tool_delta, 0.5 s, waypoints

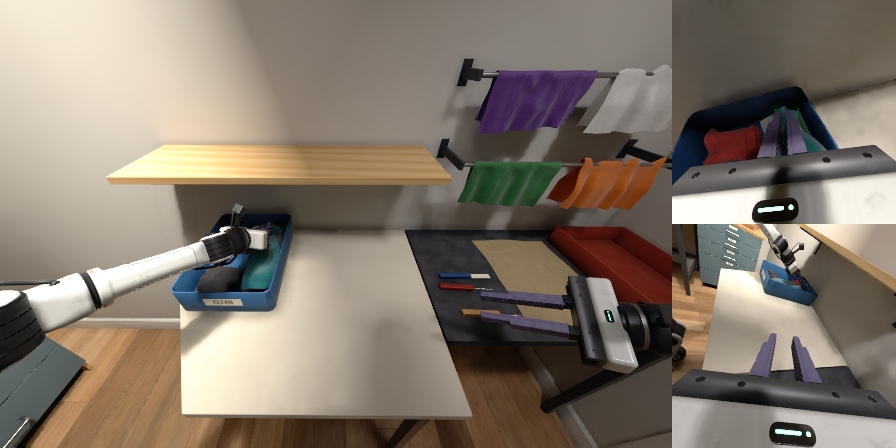R 298 397 248, -80 42 44, 33 -31 89, 29. L -230 480 594, 16 48 86, 98 0 -18, 9. Base. Head 0 38. Camera 576, 0 61 79, 100 0 0

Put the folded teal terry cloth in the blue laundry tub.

R500500500500500500500 L500497508502499499494
